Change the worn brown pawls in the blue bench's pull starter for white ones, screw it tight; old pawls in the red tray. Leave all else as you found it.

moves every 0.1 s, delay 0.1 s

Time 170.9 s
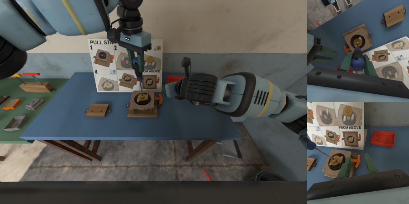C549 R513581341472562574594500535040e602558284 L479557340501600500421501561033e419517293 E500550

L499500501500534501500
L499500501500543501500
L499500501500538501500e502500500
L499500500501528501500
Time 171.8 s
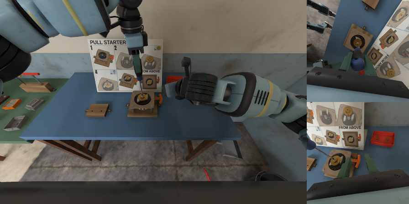C549 R513581341472562574594500535040e603558284 L478557340501600500473500596033e419518294 E500550

L500499500500490501500
L500498500500492501500
L499494500
L498487499501499500500
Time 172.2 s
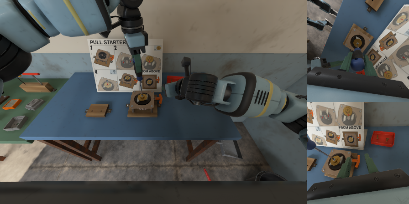C549 R513581341472562574594500535040e602558284 L479557340500600500465500594033e420518294 E500550

L495482498
L481488491501502500500
L466500484503507500500
L453511481507515500500e439507483
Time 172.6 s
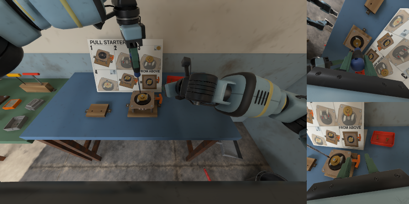C549 R513581341472562574594500535040e602558284 L475551338500600501465499594033e416516292 E500550

L446519482511523501500e432513476
L444521485514531503500e433517470
L444521487517536505500e434520462
L444520489519538508500e438520455
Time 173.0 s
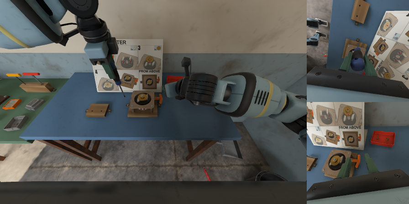C549 R513581341472562573594500535040e603558284 L453558331501598517497483598033e389521283 E500550

L444520490520538511500
L443518491521538514500
L443518492521536517500
L442518492521535520500
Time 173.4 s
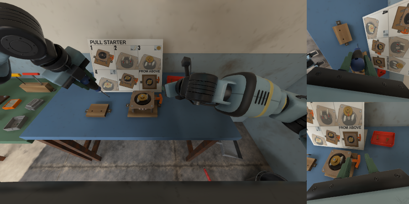C549 R513580341472562574594500535040e603558284 L429567327504589545553460575033e364531260 E500550

L442518492522533522500
L442519493522531524500
L443519493522528526500
L443521493519524524500
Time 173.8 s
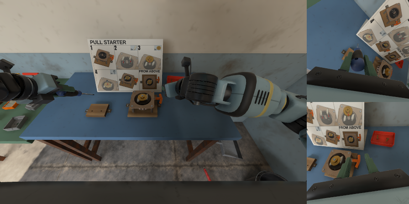C549 R513580341472562574594500535040e603558284 L404575324505573569591468526033e351541229 E500550

Re500500500 L447521493515518520500e501506445
L454521494511511514500
L464521495507506509500
L476522496503503505500
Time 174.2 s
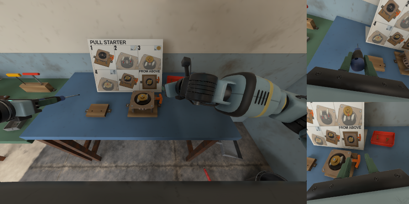C549 R513581341472562574594500535040e603558284 L382584321507557582600495495033e350543205 E500550

L486521498
L494517500
L498513500500500500500
L500507500
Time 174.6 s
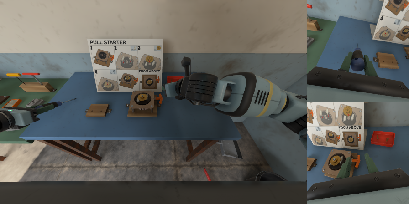C549 R513581341472562574594500535040e603558284 L375593319507555583600500492033e350543203 E500550

L500504500
hold
L500501500500500500500
hold
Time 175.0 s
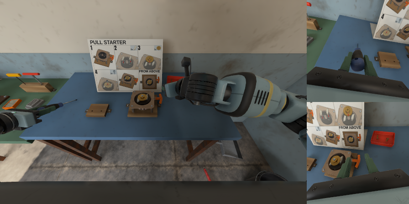C549 R513581341472562574594500535040e603558284 L375595320507554584600500492033e350543203 E500550

hold
L500502499499500500508
L500506497
L500511493498500500500
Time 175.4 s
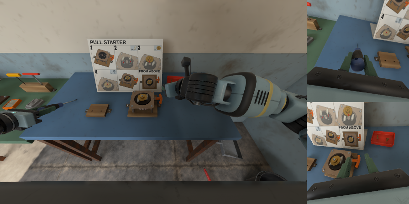C549 R513581341472562574594500535040e603558284 L375595319507554584600500492033e350543203 E500550

L499515492497500500500
L499518491497500500508
L499520491497500501500
Re500500500 L500520493497500501500e500505500
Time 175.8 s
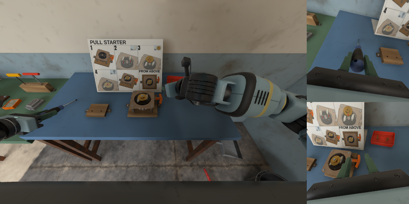C549 R513581341472562574594500535040e603558284 L374601316507557582600500492034e350544202 E500550

L500519494497500500500
L500517495497500500500
L500517496498500500508
L500515497498500500500
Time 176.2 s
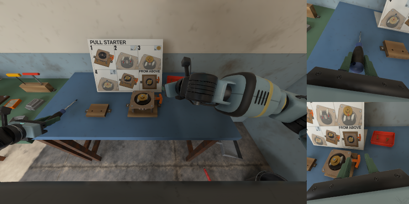C549 R513581341472562574594500535040e603558284 L374609313507560580600500492033e350545203 E500550

L500512498
L500508498498500501500
L500505499
hold
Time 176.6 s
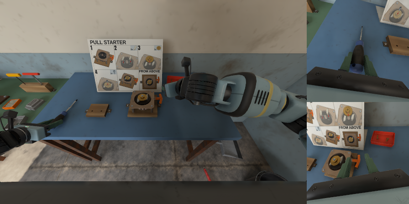C549 R513581341472562574594500535040e603558284 L374614313506561579600500492033e350546204 E500550

hold
L500502500500500500500
hold
hold
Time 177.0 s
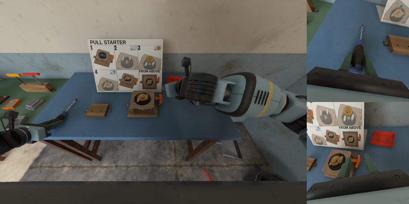C549 R513581341472562574594500535040e602558284 L374615313506561579600500492033e350546204 E500550

L500502500499500499527
hold
hold
hold
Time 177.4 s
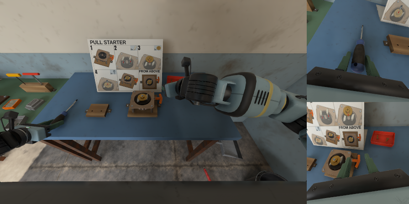C549 R513581341472562574594500535040e603558284 L374615312507562578600499492048e350546204 E500550

L500499500
hold
hold
hold
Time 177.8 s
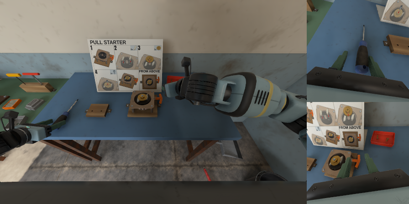C549 R513581341472562574594500535040e602558284 L374615313507562578600500492060e350546205 E500550

L500496499
L500491497
L499482494
L499475492
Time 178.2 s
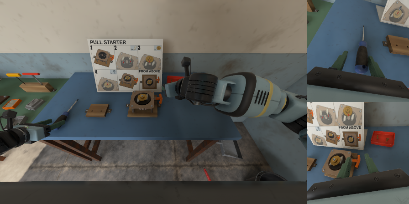C549 R513581341472562574594500535040e603558284 L374613312507562578600500492060e350545203 E500550

L499467492e504492480
L499463494
L500461496501500500500
L500464497
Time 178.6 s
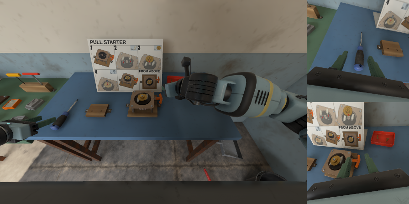C549 R513580341472562574594500535040e603558284 L374600309507562578600500492060e352541195 E500550

L500473499
L500483500
L500492500
hold
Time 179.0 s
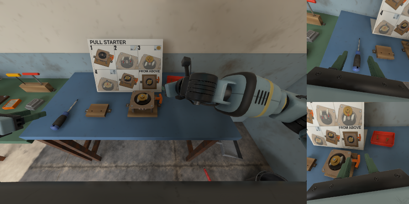C549 R513580341472562574594500535040e602558284 L374588308507562578600500492060e353537192 E500550

hold
hold
hold
hold
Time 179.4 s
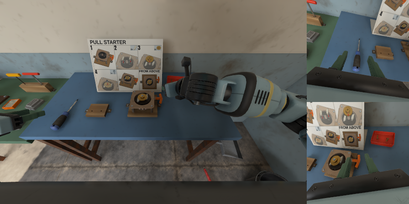C549 R513580341472562574594500535040e603558284 L374587307507562578600500492060e353537191 E500550

hold
hold
hold
hold
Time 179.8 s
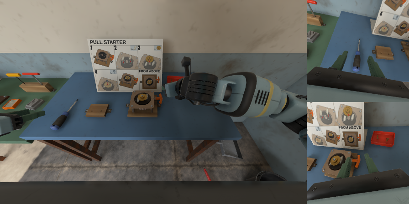C549 R513580341472562574594500535040e603558284 L374587307507562578600500492060e353537191 E500550

done
